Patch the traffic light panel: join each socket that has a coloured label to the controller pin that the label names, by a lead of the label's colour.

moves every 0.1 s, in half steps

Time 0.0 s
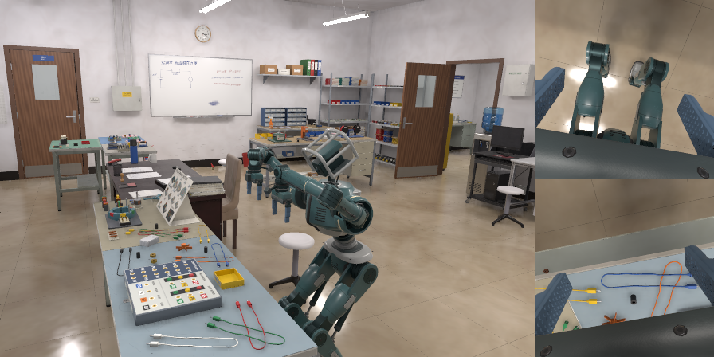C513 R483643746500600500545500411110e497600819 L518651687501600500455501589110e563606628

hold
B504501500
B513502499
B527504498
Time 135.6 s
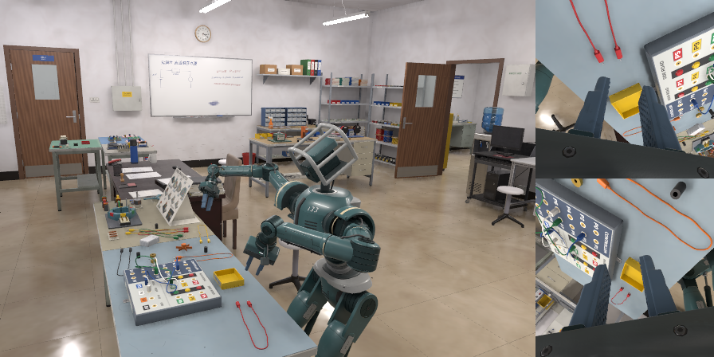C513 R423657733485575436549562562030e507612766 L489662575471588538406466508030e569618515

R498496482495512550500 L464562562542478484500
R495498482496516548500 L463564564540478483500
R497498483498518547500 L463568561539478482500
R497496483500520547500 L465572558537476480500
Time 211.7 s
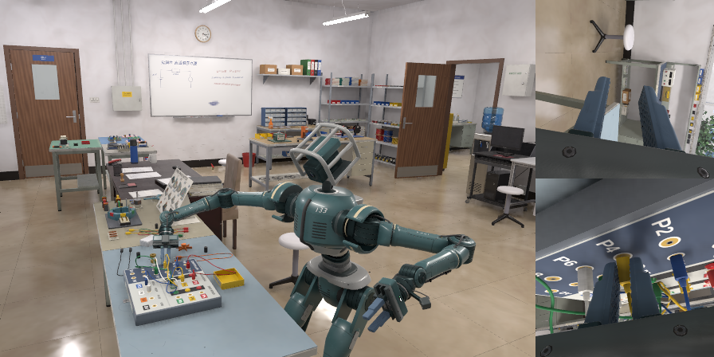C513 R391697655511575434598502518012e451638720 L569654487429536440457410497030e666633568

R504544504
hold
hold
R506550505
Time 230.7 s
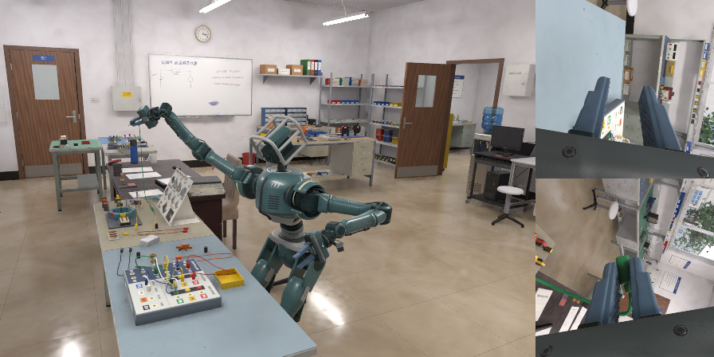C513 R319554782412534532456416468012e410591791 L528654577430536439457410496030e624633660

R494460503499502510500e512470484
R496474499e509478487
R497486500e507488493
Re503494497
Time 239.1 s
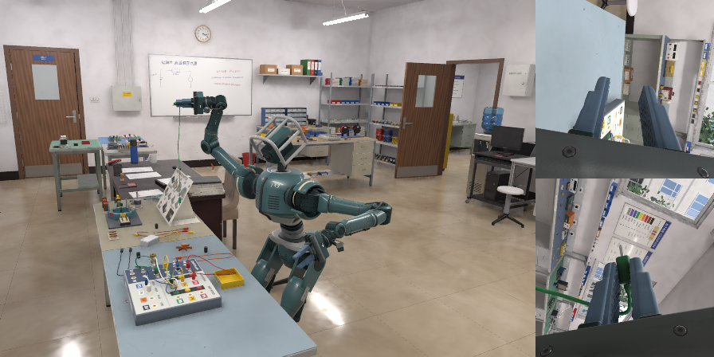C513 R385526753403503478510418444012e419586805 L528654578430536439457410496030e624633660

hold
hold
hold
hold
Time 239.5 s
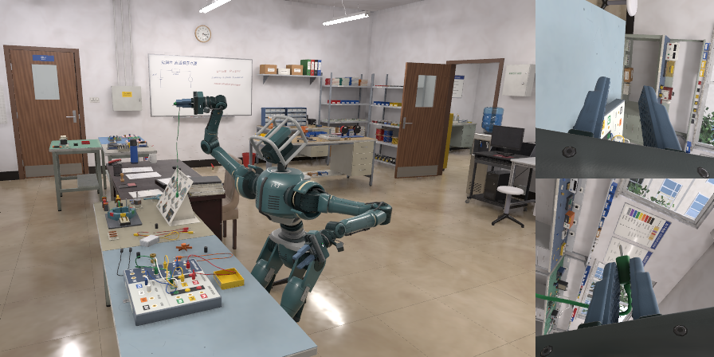C513 R385526753403503478510418444012e419585805 L528654578430536439457410496030e624633660

hold
hold
hold
hold
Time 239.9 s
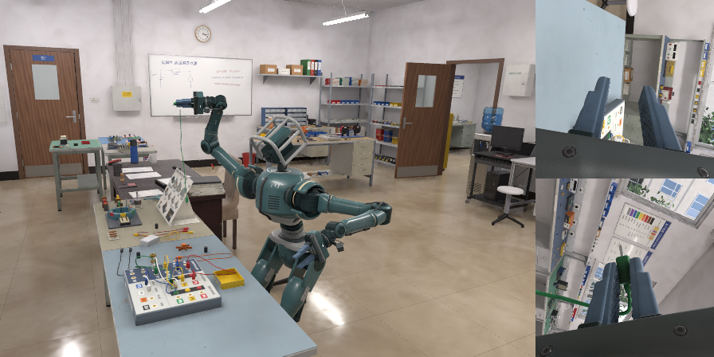C513 R385526753403503478510418444012e419585805 L528654578430536439457410496030e624633660

hold
hold
hold
hold
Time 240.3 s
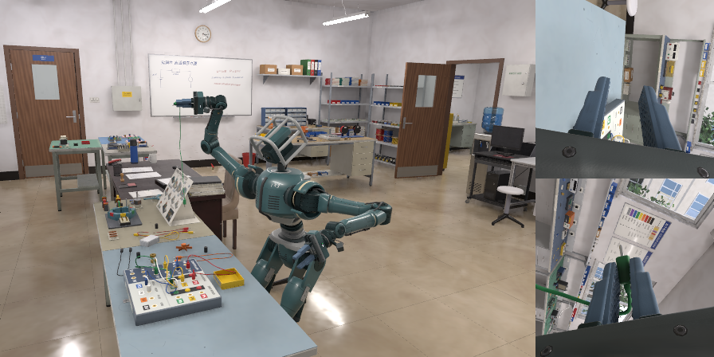C513 R385526753403503478510418444012e419585805 L528654578430536439457410496030e624633660

hold
hold
hold
hold
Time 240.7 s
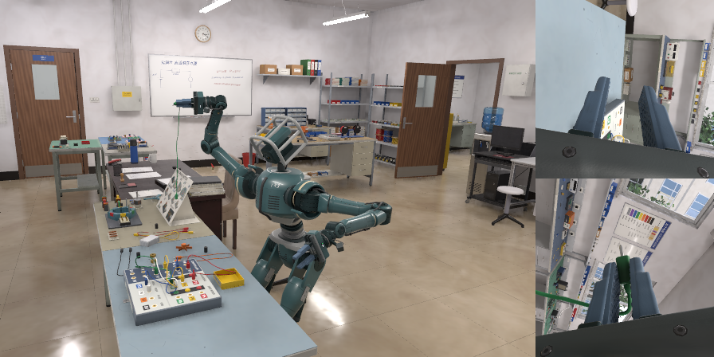C513 R385526753403503478510418444012e419585805 L528654578430536439457410496030e624633660

hold
hold
hold
hold
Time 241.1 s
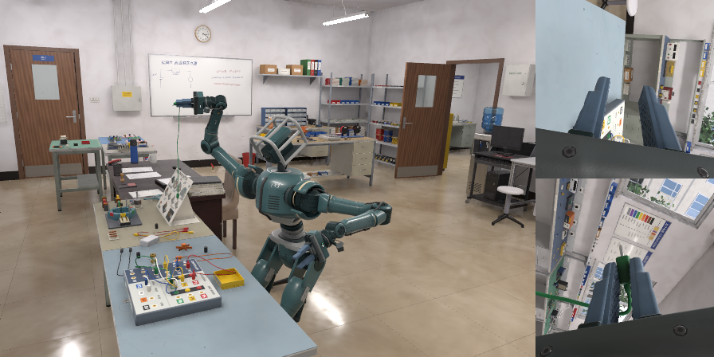C513 R385526753403503478510418444012e419585805 L528654578430536439457410496030e624633660

hold
hold
hold
hold
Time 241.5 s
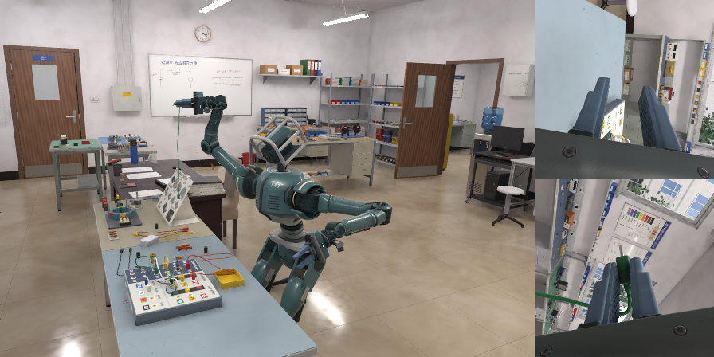C513 R385526753403503478510418444012e419585805 L528654578430536439457410496030e624633660

hold
hold
hold
hold
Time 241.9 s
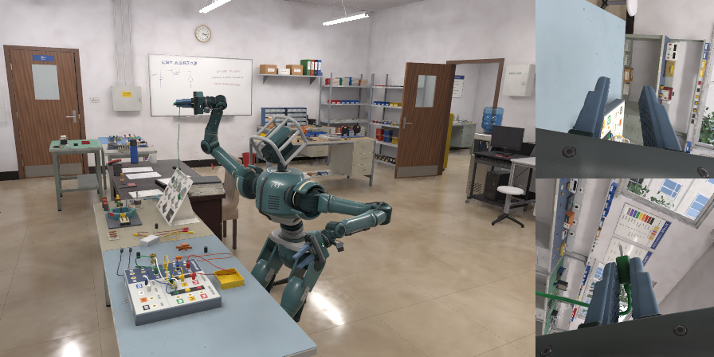C513 R385526753403503478510418444012e419585805 L528654578430536439457410496030e624633660

hold
hold
hold
hold
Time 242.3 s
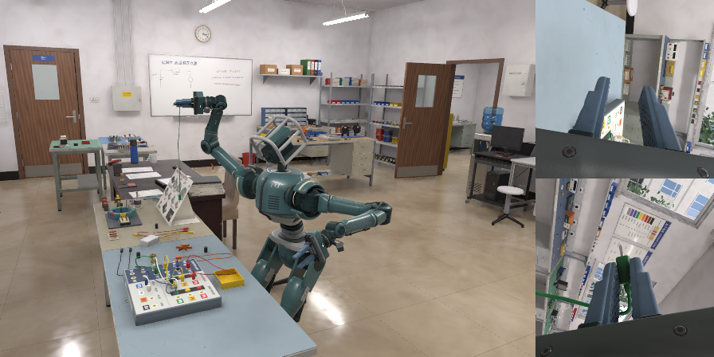C513 R385526753403503478510418444012e419585805 L528654578430536439457410496030e624633660

hold
hold
hold
hold
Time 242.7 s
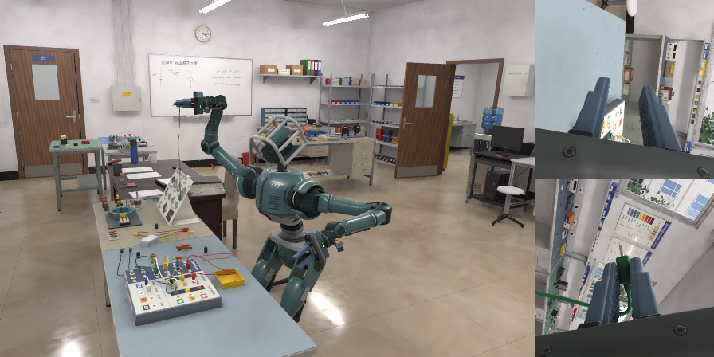C513 R385526753403503478510418444012e419585805 L528654578430536439457410496030e624633660

hold
hold
hold
hold
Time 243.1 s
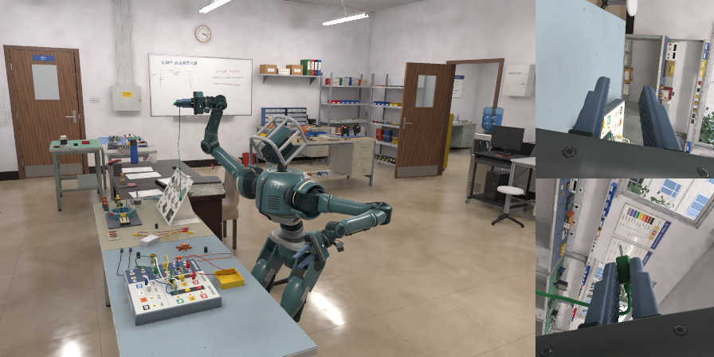C513 R385526753403503478510418444012e419585805 L528654578430536439457410496030e624633660

hold
hold
hold
hold
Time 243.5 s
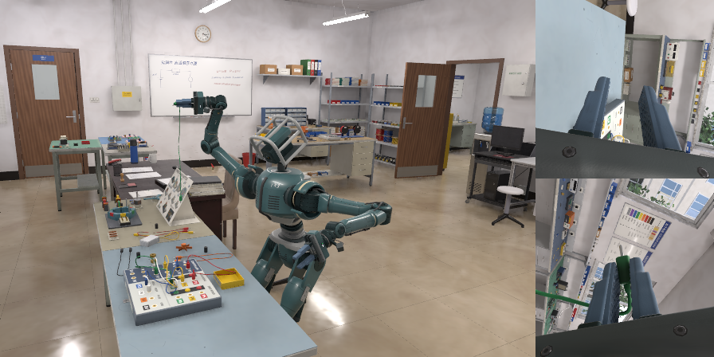C513 R385526753403503478510418444012e419585805 L528654578430536439457410496030e624633660

hold
hold
hold
hold
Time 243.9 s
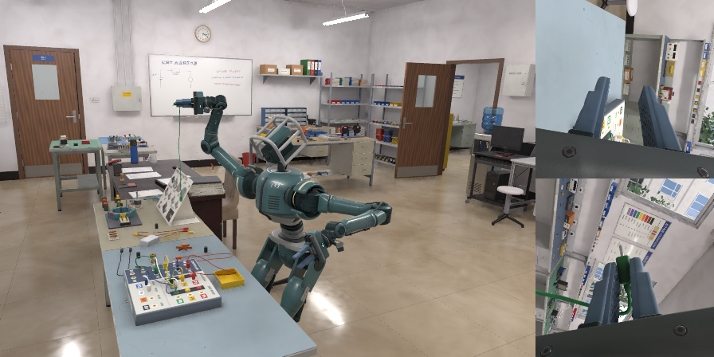C513 R385526753403503478510418444012e419585805 L528654578430536439457410496030e624633660

hold
hold
hold
hold
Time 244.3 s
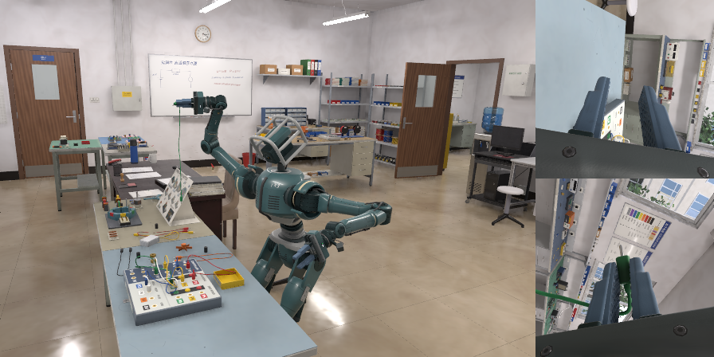C513 R385526753403503478510418444012e419585805 L528654578430536439457410496030e624633660

hold
hold
hold
hold
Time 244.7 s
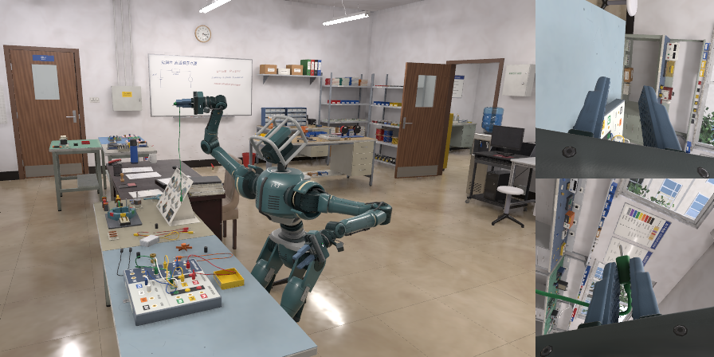C513 R385526753403503478510418444012e419585805 L528654578430536439457410496030e624633660

hold
hold
hold
hold
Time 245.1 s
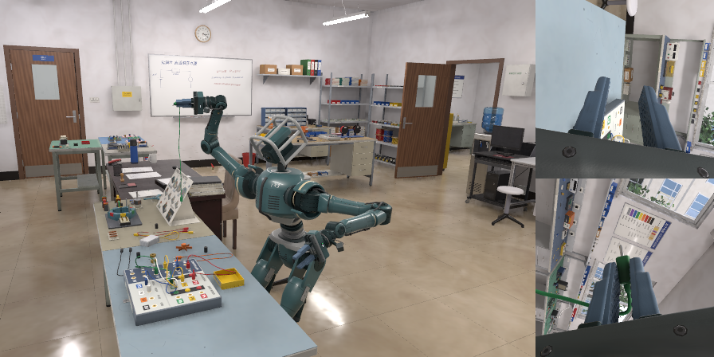C513 R385526753403503478510418444012e419585805 L528654578430536439457410496030e624633660

hold
R509504478501498501500
R520508455501496501500
R533514424501492501500
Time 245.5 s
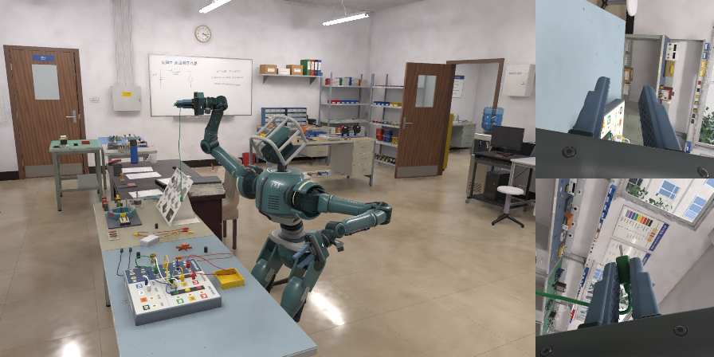C513 R386527750403503477511418444012e419585803 L528654578430536439457410496030e624633660

R542518402500488503500
R548520389502484504500
R550520388502482504500e501476452
R550520388501478501500e502476450
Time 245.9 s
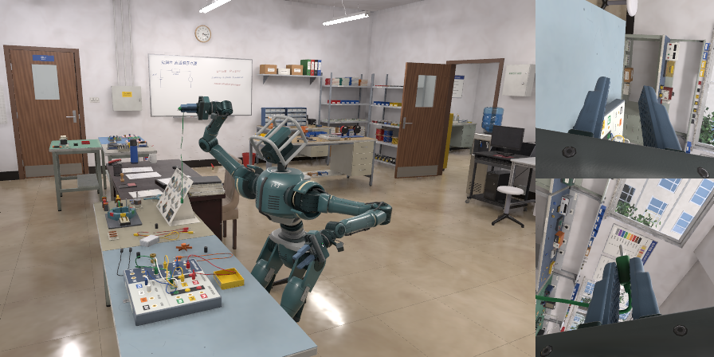C513 R397531726406500467520419445012e419580793 L528654578430536439457410496030e624633660

R550520388500476500500
R548522386501474499500
R547520388501474499500
R548520389500472497500
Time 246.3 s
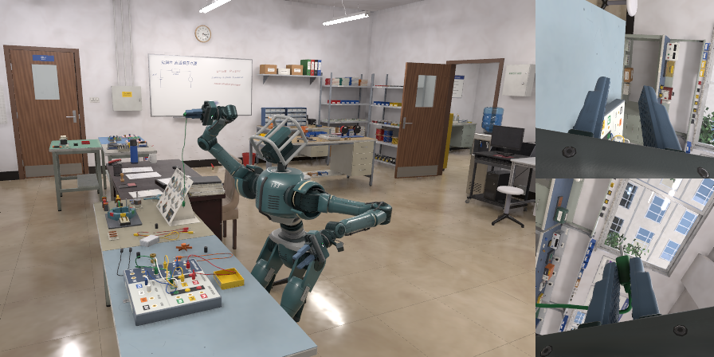C513 R407535702413501450529419448012e419576781 L528654578430536439457410496030e624632660

R548520389501472496500
R548520389501472493500
R548520389501472493500
R548520389500472492500
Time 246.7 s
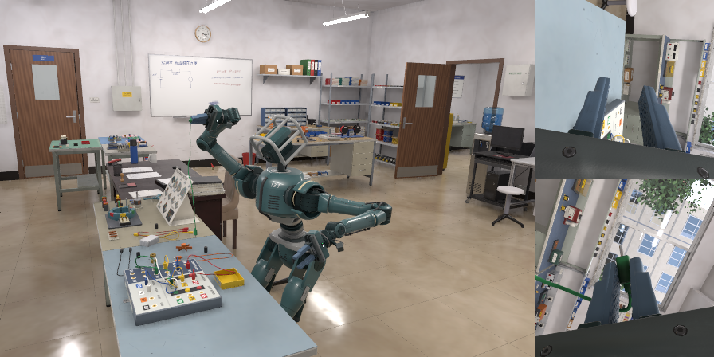C513 R418540678426505433535418455012e420575767 L528654578430536439457410496030e624632660

R548520389501472490500
R548520389501476490500
R548518392501478490500
R544516402501482490500
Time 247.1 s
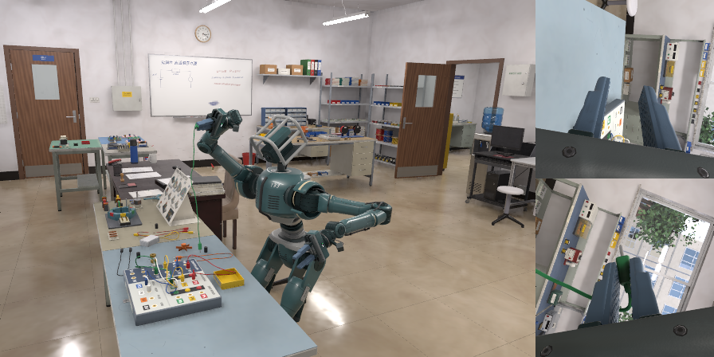C513 R429544654439511421536416460012e424575751 L528654578430536439457410496030e624632660

R538514415500486492500
R531512431500488494500
R525510444500492497500
R517508461500496497500
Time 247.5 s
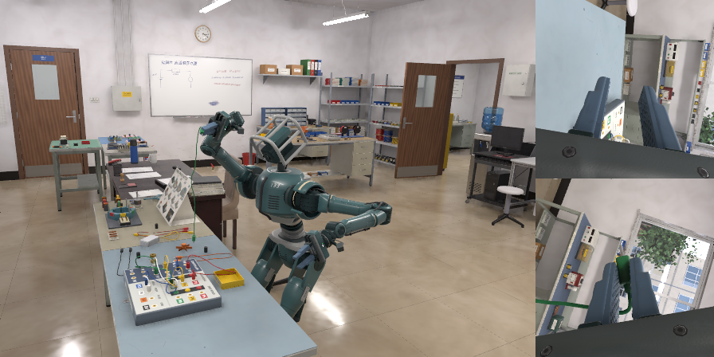C513 R436547639447514416535414463012e430576740 L528654578430536439457410496030e624632660

R510504474
R505502488500498500500
hold
hold
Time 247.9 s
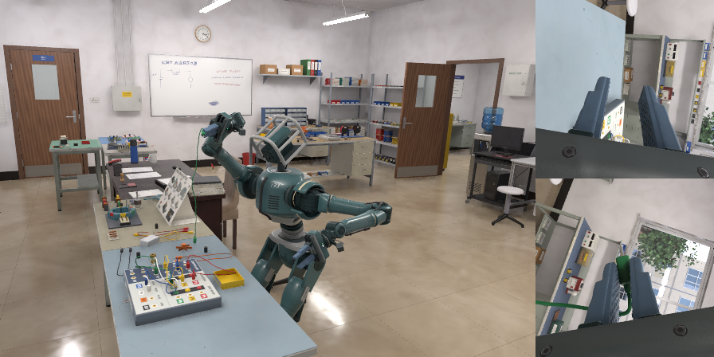C513 R437548635448515416535414463012e432577737 L528654578430536439457410496030e624632660

R499498501
hold
hold
hold
